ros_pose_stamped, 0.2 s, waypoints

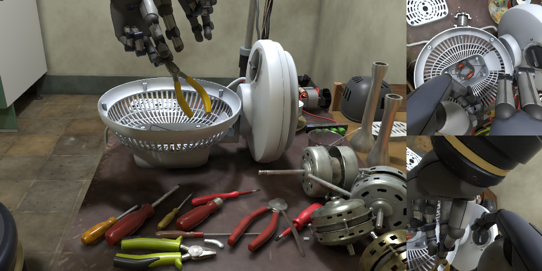R 663 -4 249, 33 -19 -92, 45 89 -2, 72, tips 15 3 125, 24 90 125, 6 90 125, -10 40 66, -21 39 59. L 617 -6 222, 40 -76 -51, -3 -57 82, 0, tips 17 -41 124, 24 -53 125, 6 -52 124, -10 -43 56, -22 -42 51. Camera 666 -646 396, 3 89 -45, 100 -2 2
right_pose: {position: {x: 0.6634, y: -0.0037, z: 0.2488}, orientation: {x: 0.227, y: 0.954, z: -0.054, w: 0.188}}
right_gripper: {position: 0.0716}
right_thumb: {thumb_x: 0.0154, thumb_y: 0.0032, thumb_z: 0.1246}
right_index: {index_x: 0.0239, index_y: 0.0897, index_z: 0.1250}
right_middle: {middle_x: 0.0061, middle_y: 0.0899, middle_z: 0.1252}
right_ring: {ring_x: -0.0097, ring_y: 0.0400, ring_z: 0.0662}
right_little: {little_x: -0.0210, little_y: 0.0391, little_z: 0.0592}
left_pose: {position: {x: 0.6167, y: -0.0057, z: 0.2217}, orientation: {x: 0.865, y: 0.084, z: 0.189, w: 0.456}}
left_gripper: {position: 0.0000}
left_thumb: {thumb_x: 0.0165, thumb_y: -0.0408, thumb_z: 0.1237}
left_index: {index_x: 0.0239, index_y: -0.0532, index_z: 0.1246}
left_middle: {middle_x: 0.0057, middle_y: -0.0522, middle_z: 0.1243}
left_ring: {ring_x: -0.0103, ring_y: -0.0432, ring_z: 0.0557}
left_little: {little_x: -0.0219, little_y: -0.0418, little_z: 0.0506}

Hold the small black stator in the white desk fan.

right_pose: {position: {x: 0.6628, y: -0.0030, z: 0.2505}, orientation: {x: 0.228, y: 0.954, z: -0.052, w: 0.186}}
right_gripper: {position: 0.0672}
right_thumb: {thumb_x: 0.0154, thumb_y: 0.0043, thumb_z: 0.1246}
right_index: {index_x: 0.0239, index_y: 0.0887, index_z: 0.1250}
right_middle: {middle_x: 0.0061, middle_y: 0.0889, middle_z: 0.1252}
right_ring: {ring_x: -0.0107, ring_y: 0.0400, ring_z: 0.0662}
right_little: {little_x: -0.0207, little_y: 0.0391, little_z: 0.0593}
left_pose: {position: {x: 0.6166, y: -0.0054, z: 0.2221}, orientation: {x: 0.865, y: 0.084, z: 0.189, w: 0.457}}
left_thumb: {thumb_x: 0.0107, thumb_y: -0.0559, thumb_z: 0.1167}
left_index: {index_x: 0.0212, index_y: -0.0447, index_z: 0.1209}
left_middle: {middle_x: 0.0057, middle_y: -0.0467, middle_z: 0.1212}
left_ring: {ring_x: -0.0107, ring_y: -0.0428, ring_z: 0.0552}
left_little: {little_x: -0.0214, little_y: -0.0418, little_z: 0.0506}
